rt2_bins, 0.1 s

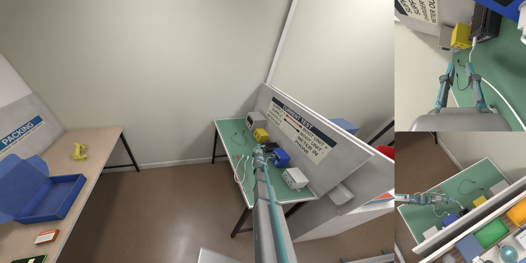R 911 -69 94, 97 -9 -21, -23 -31 -92, 25. Base. Camera 37 195 877, 74 23 -63, 29 -96 0

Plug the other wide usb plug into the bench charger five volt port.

0 124 132 128 118 136 133 189 128 128 128
